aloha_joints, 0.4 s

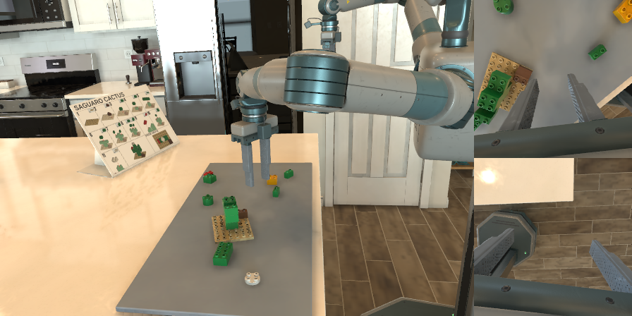R joints -12 127 23 116 -54 81 -145, 447 -403 277, 0 0 -100, 0 -100 0, 128. L joints 116 55 -115 117 -79 80 30, 530 310 108, 0 0 -100, -46 -89 -1, 49. Torso joints 711. Base. Camera 199 1246 537, 36 -87 -35, -93 -36 -7
[2.020, 0.958, -2.008, 2.036, -1.378, 1.404, 0.529, 0.39, -0.206, 2.213, 0.410, 2.030, -0.943, 1.422, -2.529, 1.00, 0.711, 0.000, 0.000, 0.000]

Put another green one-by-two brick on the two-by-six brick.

[1.956, 0.772, -2.031, 2.105, -1.423, 1.271, 1.274, 0.39, -0.204, 2.212, 0.410, 2.032, -0.942, 1.422, -2.528, 1.00, 0.711, 0.000, 0.000, 0.000]
